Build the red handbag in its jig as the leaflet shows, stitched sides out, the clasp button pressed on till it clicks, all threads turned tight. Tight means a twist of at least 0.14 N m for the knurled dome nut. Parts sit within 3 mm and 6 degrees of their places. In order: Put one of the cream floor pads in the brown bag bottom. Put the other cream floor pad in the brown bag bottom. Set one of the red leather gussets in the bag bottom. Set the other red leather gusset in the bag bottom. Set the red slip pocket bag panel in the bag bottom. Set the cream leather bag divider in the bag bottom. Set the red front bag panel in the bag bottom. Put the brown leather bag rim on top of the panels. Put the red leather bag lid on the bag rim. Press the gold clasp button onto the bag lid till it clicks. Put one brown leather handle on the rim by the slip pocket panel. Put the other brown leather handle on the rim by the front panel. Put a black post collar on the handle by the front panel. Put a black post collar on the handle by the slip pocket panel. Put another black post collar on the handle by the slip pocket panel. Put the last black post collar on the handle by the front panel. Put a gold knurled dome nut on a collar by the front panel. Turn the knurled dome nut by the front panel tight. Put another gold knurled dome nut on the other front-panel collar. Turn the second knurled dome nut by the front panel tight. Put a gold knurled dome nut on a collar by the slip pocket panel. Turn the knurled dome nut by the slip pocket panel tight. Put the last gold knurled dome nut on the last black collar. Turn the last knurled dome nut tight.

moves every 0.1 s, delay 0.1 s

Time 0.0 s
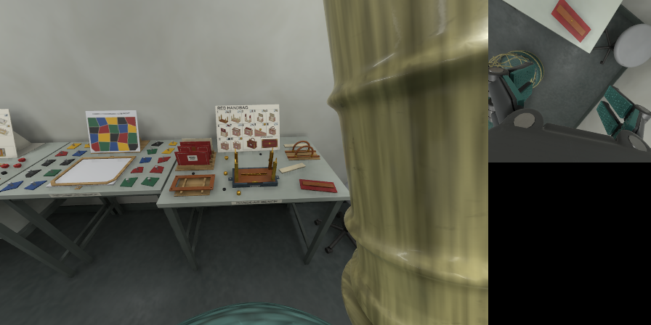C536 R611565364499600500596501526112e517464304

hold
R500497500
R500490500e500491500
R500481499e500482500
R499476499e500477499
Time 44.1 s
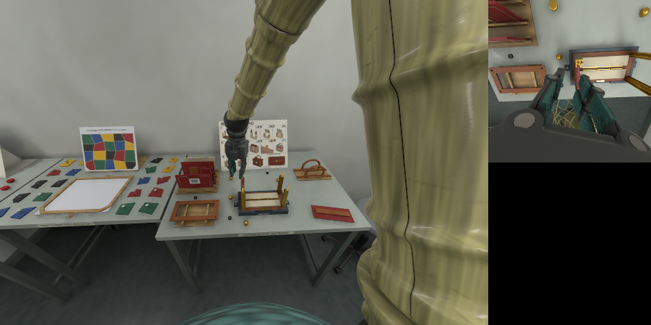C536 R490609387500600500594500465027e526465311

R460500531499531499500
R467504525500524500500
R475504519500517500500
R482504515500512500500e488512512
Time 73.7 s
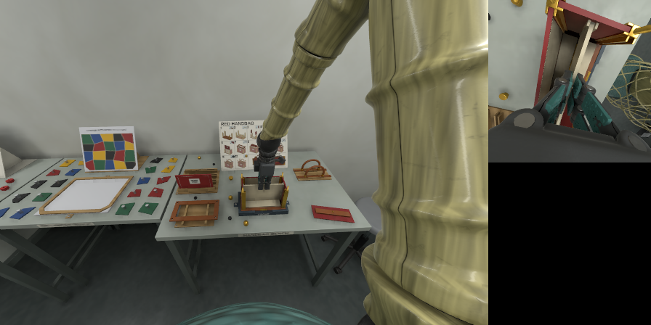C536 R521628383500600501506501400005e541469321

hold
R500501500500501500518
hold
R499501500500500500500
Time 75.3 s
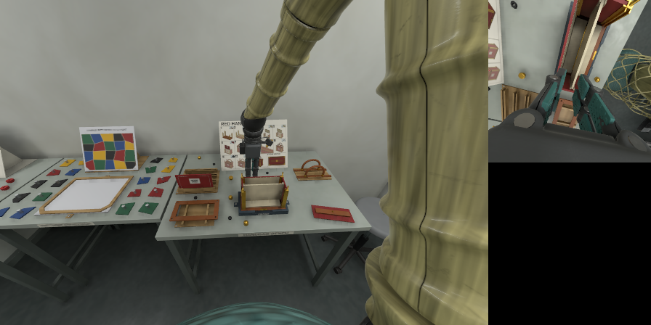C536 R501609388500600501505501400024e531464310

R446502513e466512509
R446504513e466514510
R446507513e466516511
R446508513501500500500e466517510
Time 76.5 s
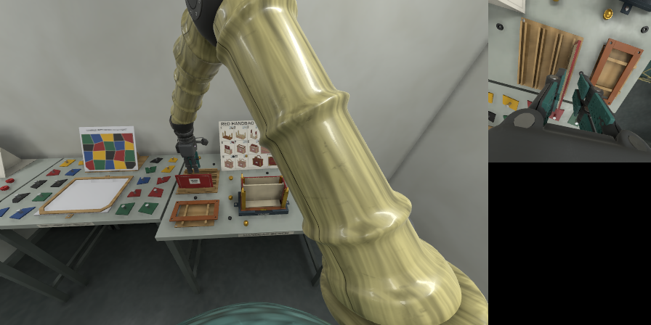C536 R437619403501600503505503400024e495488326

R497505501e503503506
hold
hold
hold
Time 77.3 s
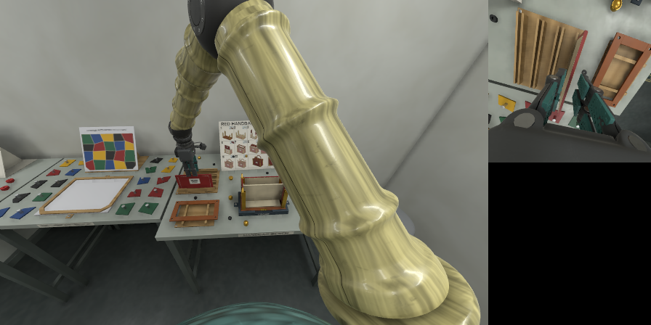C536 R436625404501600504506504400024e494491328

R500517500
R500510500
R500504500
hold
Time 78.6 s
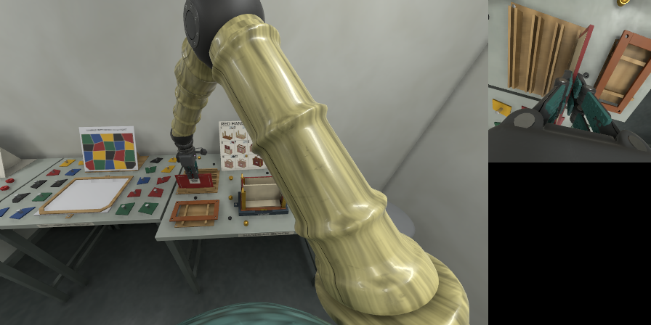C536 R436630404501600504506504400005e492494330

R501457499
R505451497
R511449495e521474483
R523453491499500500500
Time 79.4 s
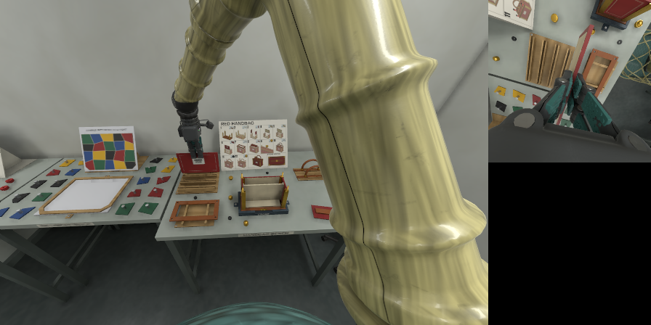C536 R453594397500600504506504400005e514469312

R550481482e540479482
R550481482
R549481481
R549480481499500499500
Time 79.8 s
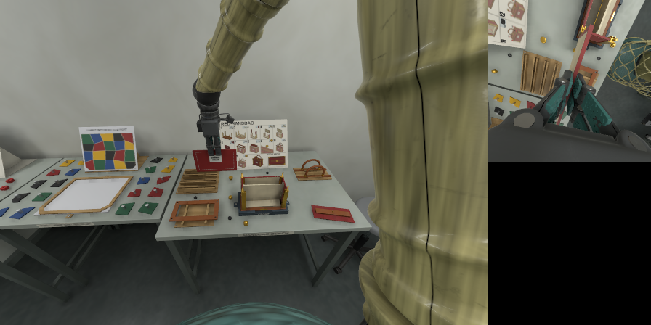C536 R474586389500600503506503400005e531460302

R550481481498500499500e540485477
R550481482e541487477
R549481483
R541484484
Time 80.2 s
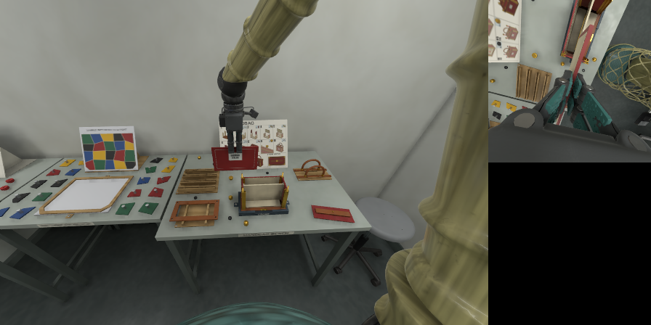C536 R493578382500600502506502400005e544455294

R533487486499500499500
R530489489e538499490
R529495490e563507505
R529502491499500500500e574515514
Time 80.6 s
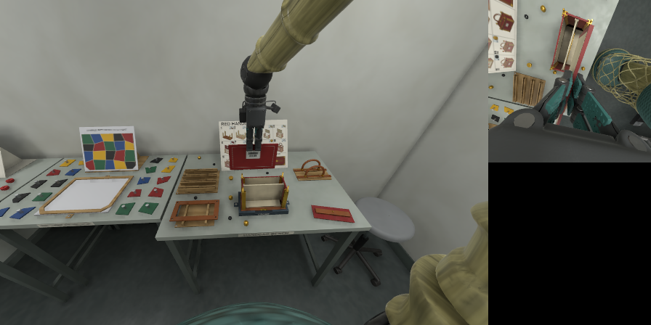C536 R511572375501600501506501400005e568454287

R528508491e571521517
R519521493499500500500e546518517
R511537494e515511519
R505545497e496507521
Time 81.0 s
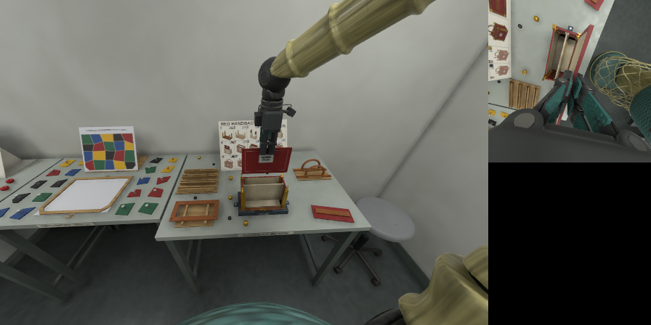C536 R519576372500600500506500400005e586460292

R501543499e489506521
R500532499e490505517
R500518500
R499507499
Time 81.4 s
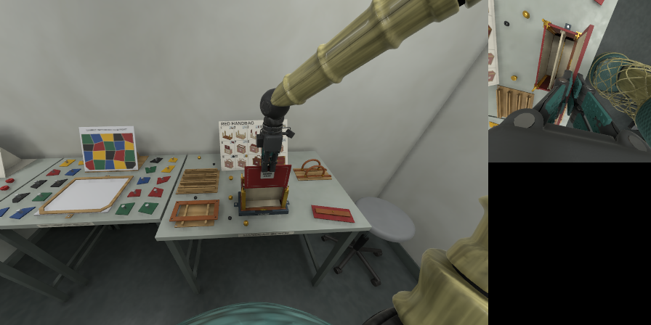C536 R521595371501600500506500400005e583463301

hold
hold
hold
R500503501
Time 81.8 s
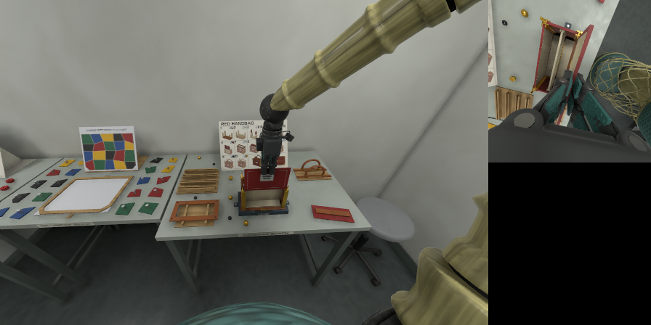C536 R521596371501600500506500400005e583463302

R500507502
R500509501
R500510500
R500516500
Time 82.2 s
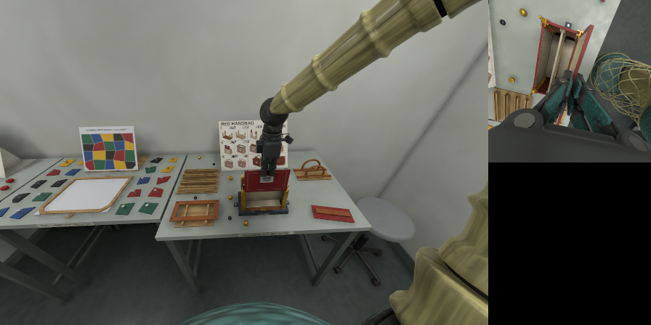C536 R521600372501600500506500400005e581463304

R500524500e494506516
R499533500
R500538500
R500538500e484511525
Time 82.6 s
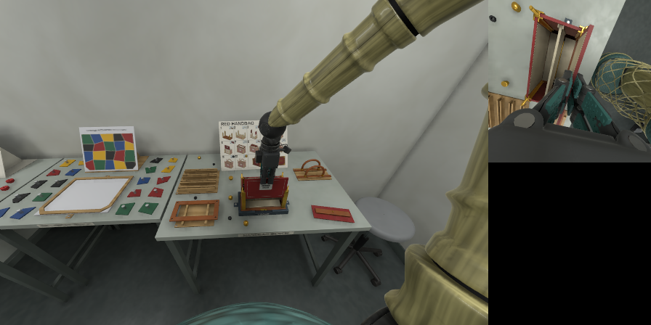C536 R521611372501600500506499400005e578466310

R499533499
R500524500
R500515500
R500509499
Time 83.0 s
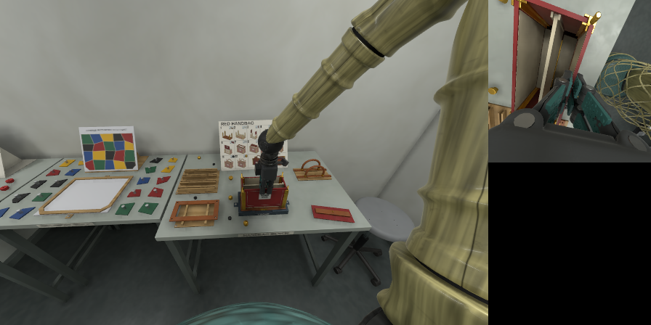C536 R521625372501600500506500400005e570470320

R500507500
R500505500
hold
hold
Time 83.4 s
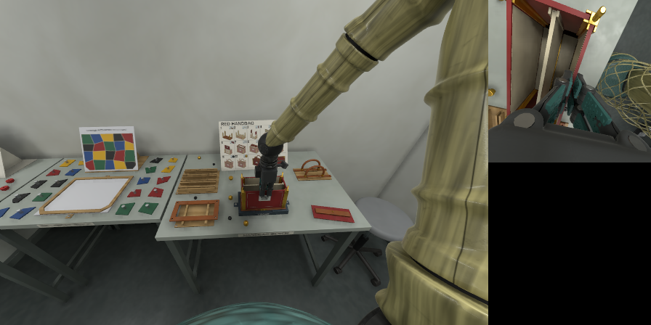C536 R521627372501600500506500400005e569471322

R500502500499501500530
hold
R499501500500500500500
hold
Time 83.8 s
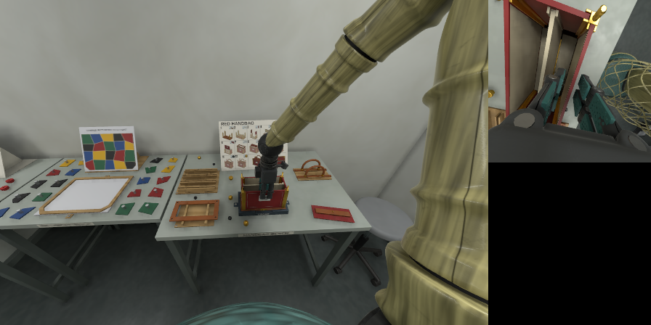C536 R521627372501600499506499400035e569471322

hold
hold
R500495500
R500486500
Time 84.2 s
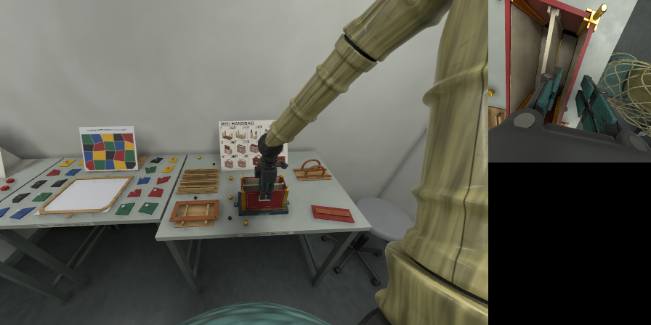C536 R521627372501600499506499400036e568471322

R500480499e514494487
R500480499
R497478501
R490471502
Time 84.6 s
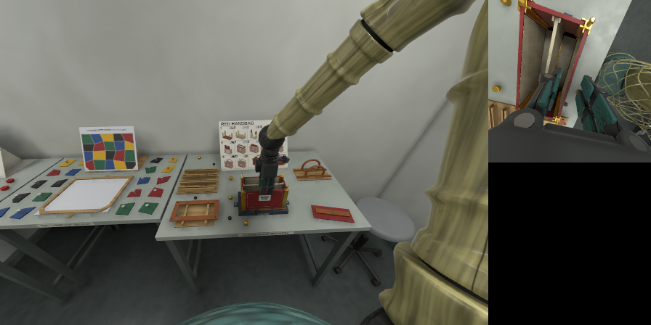C536 R521617372501600500506500400036e573468315

R477469502e500493488
R464475503e487496497
R453486506e472499506
R446498507e462502514
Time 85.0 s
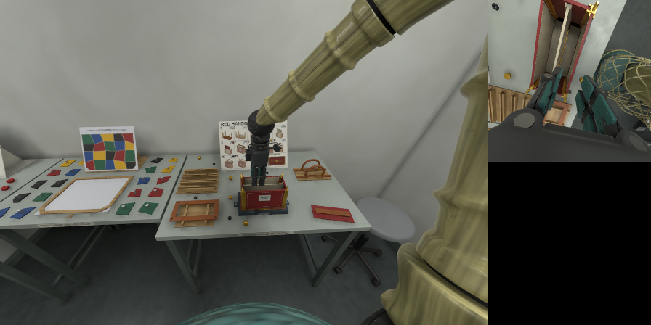C536 R510607373501600500506500400036e571466313

R445507506e458506519
R447513505e457509520
R448517506e456512520
R447519506e456515519
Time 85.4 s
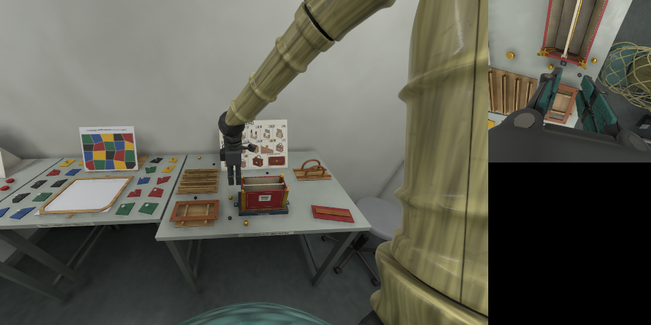C536 R484612376502600499506499400036e548469322

R447520506e457516518
R449521505e457518518
R450523505e457520517
R452526506e457522516
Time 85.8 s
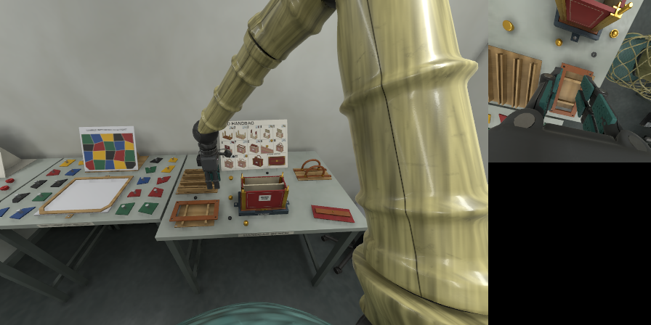C536 R461620379502600499506499400036e528477329

R454530506e458525516
R457534505e459528516
R465538504e463529515
R475539503e470527513
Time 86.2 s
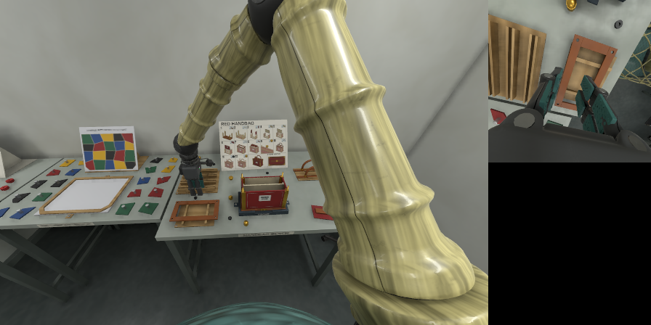C536 R445633381502600499506499400036e515486335

R486532502e480521511
R495521501
R500511500
hold
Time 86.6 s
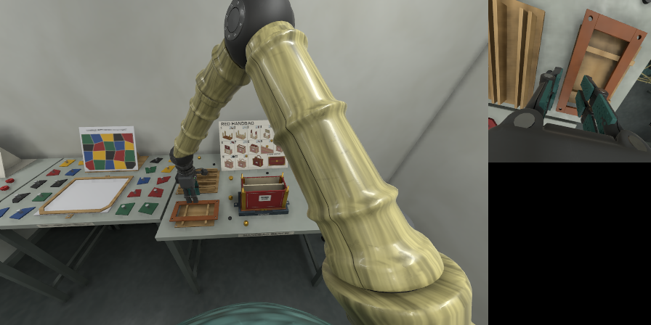C536 R439645381501600499506499400036e505495339

hold
hold
R499509500
R498517499
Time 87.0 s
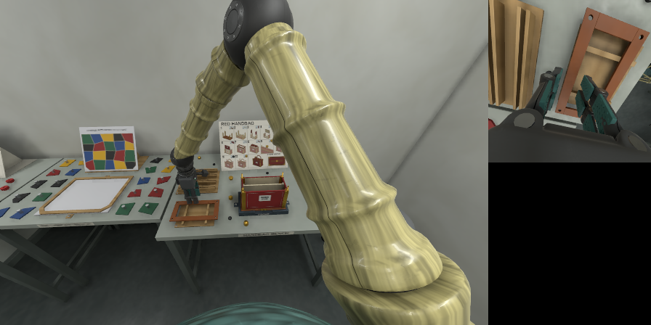C536 R439645381501600500506500400036e504496339

R499518499
R500512500
R500506499501500501500
hold
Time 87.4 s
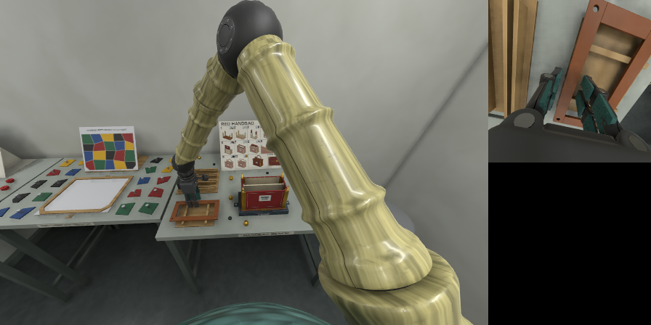C536 R439652381501600500506500400036e501500341

R500499500
hold
hold
hold
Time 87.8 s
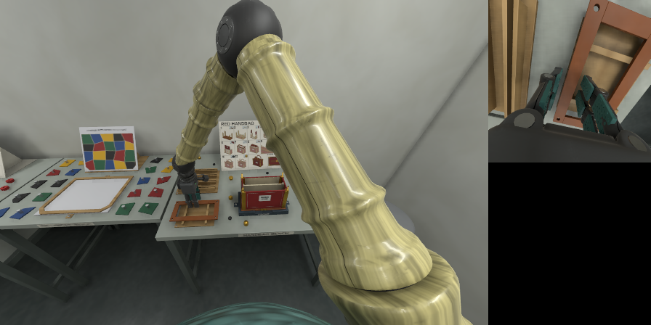C536 R439652381500600500506500400036e501499341

R500500500500500500464
hold
hold
hold
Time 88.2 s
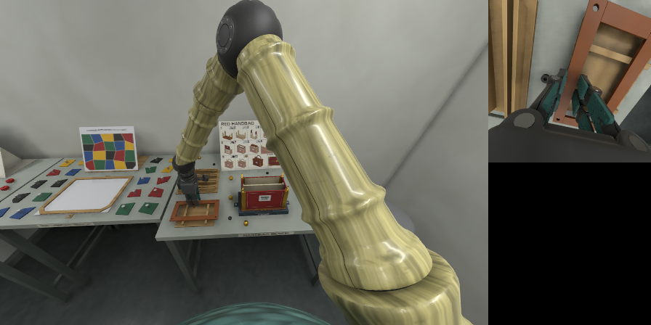C536 R439652381500600500506500400021e501500341

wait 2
R499494499
R500484499e507491496
R501470500e514484493
R504457501e521477489
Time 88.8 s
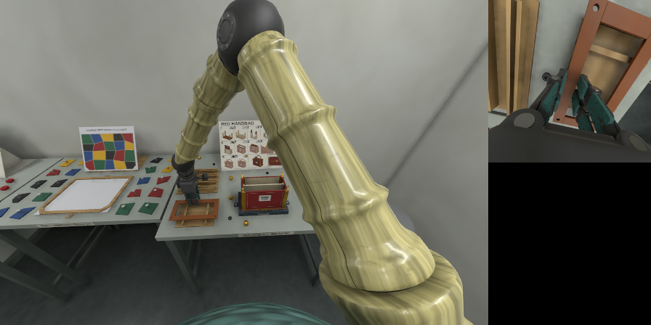C536 R439649381500600500506500400021e502498340

R509449501e527472486
R514447501e531472485
R521449504e535473486
R530454506e539475487
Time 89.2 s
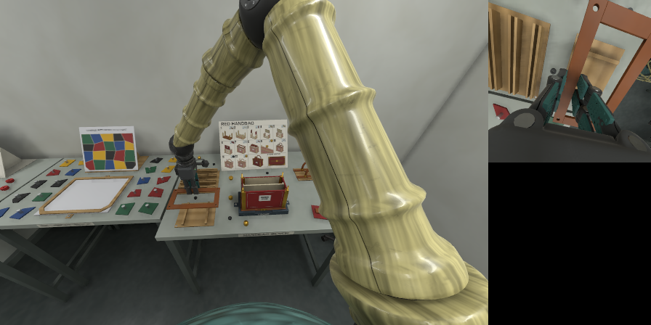C536 R443626382500600501506501400021e517483332

R539462506e542479489
R546470507e544483491
R551479508e544486493
R553487509e543490495
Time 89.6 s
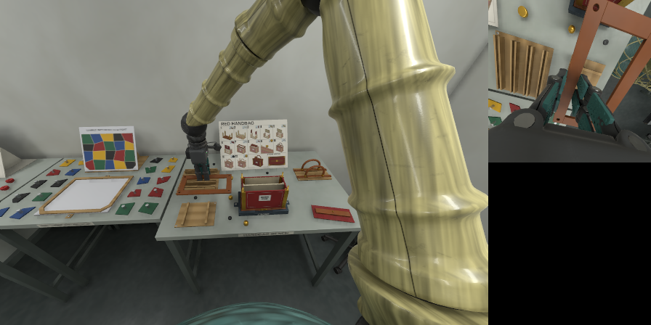C536 R458612384500600501506501400021e531476328

R555493509e541494496
R555498509e540496497
R555500509e539498498
R556502509e539500497
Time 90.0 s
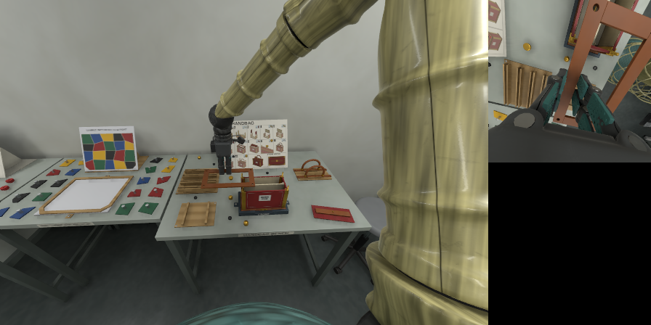C536 R482608388499600500506500400021e550472326

R556502509e539501496
R556503509e538502496
R552505509e534503497
R546508507e529505498
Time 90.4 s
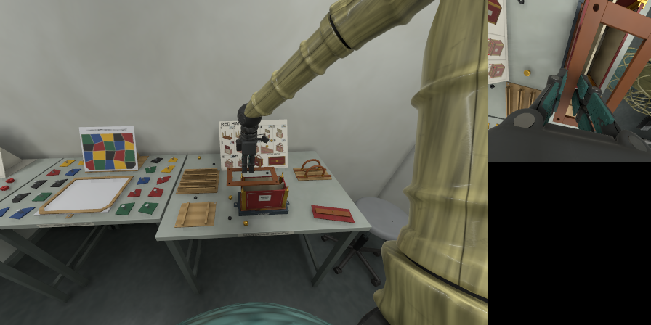C536 R506609392499600500506500400021e568473325

R534509505
R518509503
R507507501
hold
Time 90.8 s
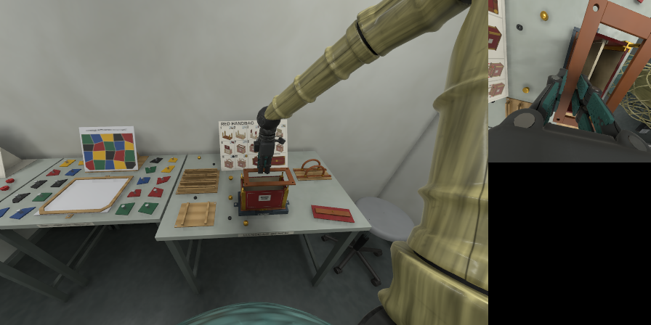C536 R521612394499600500506500400021e577475324

hold
hold
hold
R493499500
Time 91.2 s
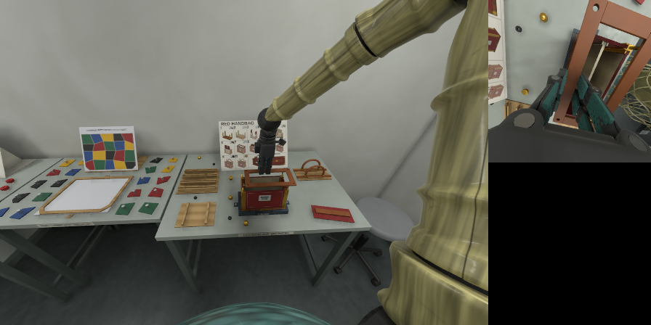C536 R521613394500600500506500400021e577475325

R487500499
R487502499
R491503499500499501500
R496505500
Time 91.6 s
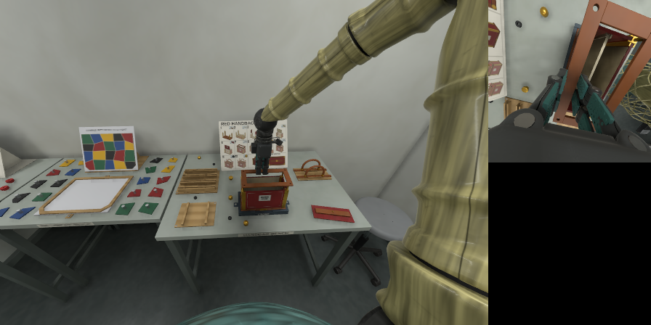C536 R518614394500600500506500400021e574475326

R499507500e500504505
R499509500e499504506
R499512499e498504507
R500512499e496504507
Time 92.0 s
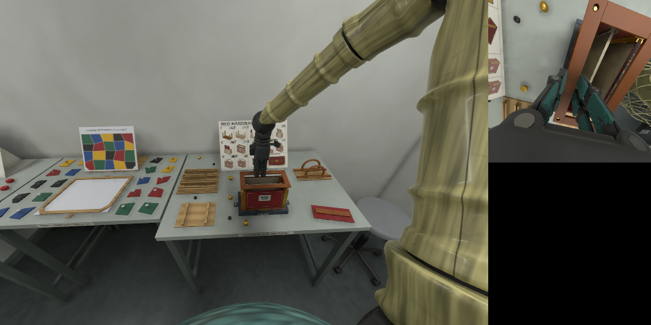C536 R516617394499600500507500400021e573476328

R501510500e496504505
R500506500e498503503
Re499501501
hold
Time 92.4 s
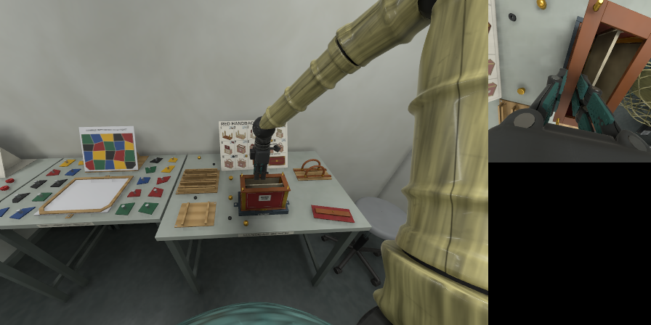C536 R516621394499600500507500400021e571478330

hold
R500500499500500500519
hold
hold
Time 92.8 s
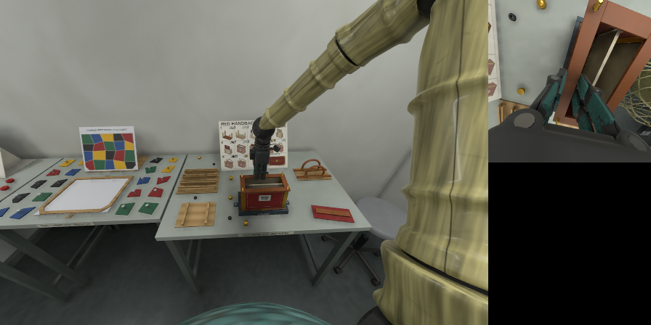C536 R516621394499600500507500400029e571477330

hold
R500496500
R499490500
R500482500500501500500e507494491
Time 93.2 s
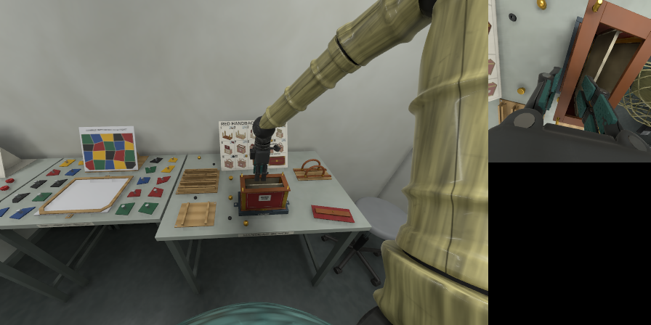C536 R516620394499600500507500400040e572477329

R503476499e511492487
R511472497500502500500e516490481
R523470493500503500500e524488474
R536475489500503499500e530490472
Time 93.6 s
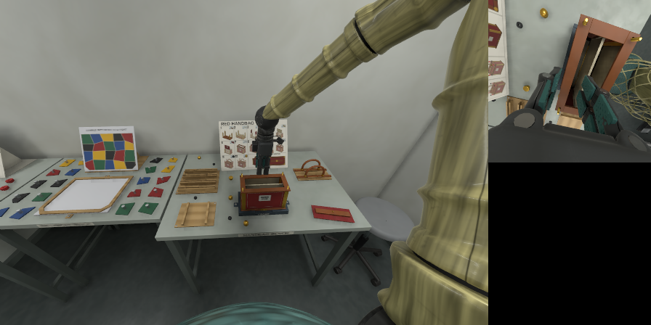C536 R520609393499600500504500400040e576474323

R546488485500503499500e533493474
R551501485499504500500e533498477
R552509485499503500500e531501481
R551514485499503499500e528503484
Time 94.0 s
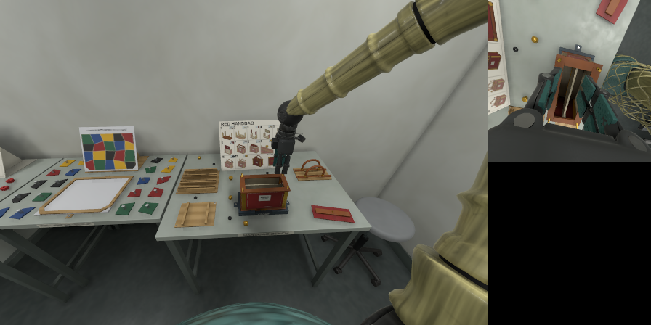C536 R543606386499600500499500400040e594471310

R550517485e526503486
R549519484500502498500e525504487
R550519485500503498500e524505487
R550520485500503499500e523506488
